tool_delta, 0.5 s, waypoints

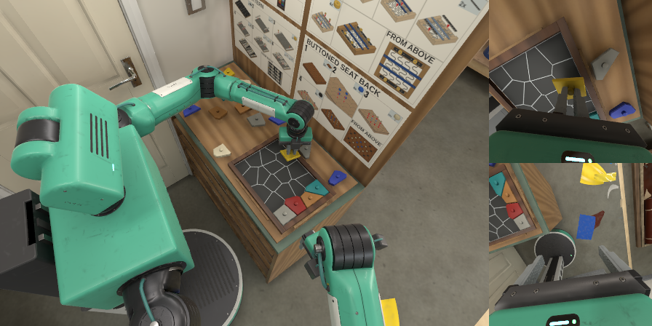R 155 667 111, 0 100 0, 44 0 -90, 110. L 159 869 570, 0 100 0, 100 0 -2, 13. Base. Camera 965, -2 86 51, 100 2 0

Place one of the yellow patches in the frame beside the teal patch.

R500501500 L414561512500500473488 B500500500
